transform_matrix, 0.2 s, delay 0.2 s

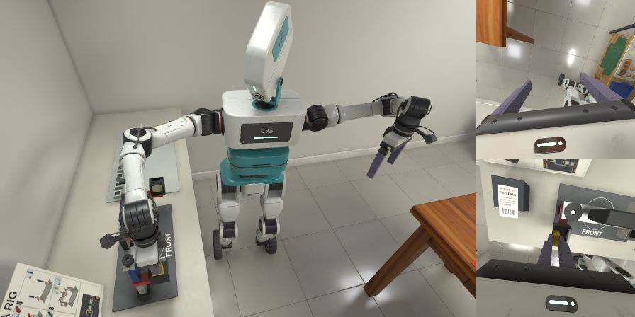R 561 -403 237, 0 -2 -100, -99 -13 0, 15. L 315 416 348, 0 0 -100, 48 -88 0, 128. Base. Camera 927 -236 989, -73 12 -67, 12 99 4
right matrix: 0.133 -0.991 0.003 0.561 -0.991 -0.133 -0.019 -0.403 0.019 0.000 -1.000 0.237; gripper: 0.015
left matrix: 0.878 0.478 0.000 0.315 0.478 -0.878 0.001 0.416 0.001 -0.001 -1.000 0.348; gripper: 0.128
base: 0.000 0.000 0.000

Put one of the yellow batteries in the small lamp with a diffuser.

right matrix: 0.133 -0.991 0.002 0.561 -0.991 -0.133 -0.019 -0.403 0.019 0.000 -1.000 0.218; gripper: 0.000
